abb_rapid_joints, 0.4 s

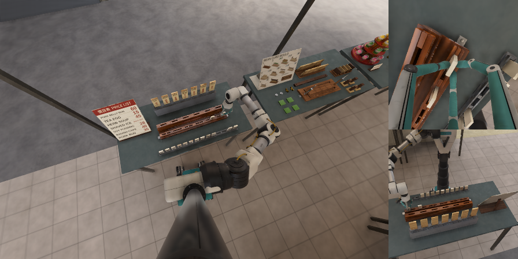R joints 47 57 -51 78 -111 86 7, 541 -400 81, 0 0 -100, -99 -12 0, 14, tips 0 -14 200, 12 6 200, -11 6 200. Torso joints 479. Base. Camera 32 -22 1158, 35 -7 -93, -20 -98 0
MoveAbsJ [47.4,57.5,-51.0,77.8,-111.3,86.3,6.5], vmax, fine, tool0;
g_MoveTo 13.8;
Set_thumb [0.0,-14.1,200.5];
Set_index [11.9,5.6,199.7];
Set_middle [-11.2,6.2,199.8];
Set_torso [479.4];
Set_base [0.0,0.0,0.0];

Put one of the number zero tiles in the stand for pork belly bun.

MoveAbsJ [47.2,57.5,-51.1,77.9,-111.3,86.1,6.6], vmax, fine, tool0;
g_MoveTo 0.0;
Set_thumb [0.0,-11.3,199.7];
Set_index [10.6,3.2,198.9];
Set_middle [-9.8,4.3,199.6];
Set_base [0.0,0.2,0.0];
